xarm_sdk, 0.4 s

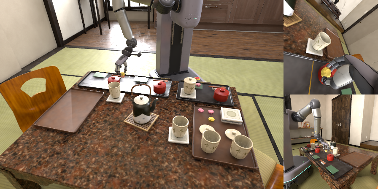R 119 -460 430, 0 0 -100, 37 -93 0, 25, tips 13 20 104, 20 58 105, 5 57 105, -8 35 50. Base. Camera 1159 -591 996, -79 20 -58, 26 97 -3
arm.set_servo_cartesian([119.4, -460.0, 430.0, -180.0, -0.3, 21.7])
arm.set_gripper_position(262)
arm.move_thumb(12.8, 20.3, 104.2)
arm.move_index(20.3, 58.2, 105.0)
arm.move_middle(5.0, 57.4, 105.2)
arm.move_ring(-8.2, 34.7, 50.0)
base.move(0.0, 0.0, 0.0)

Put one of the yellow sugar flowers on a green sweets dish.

arm.set_servo_cartesian([24.0, -535.2, 418.6, -180.1, 0.1, 8.4])
arm.set_gripper_position(108)
arm.move_thumb(13.6, 26.3, 103.3)
arm.move_index(19.9, 55.2, 104.4)
arm.move_middle(5.0, 54.6, 104.4)
arm.move_ring(-8.2, 34.8, 49.9)
base.move(0.0, 0.1, 0.0)
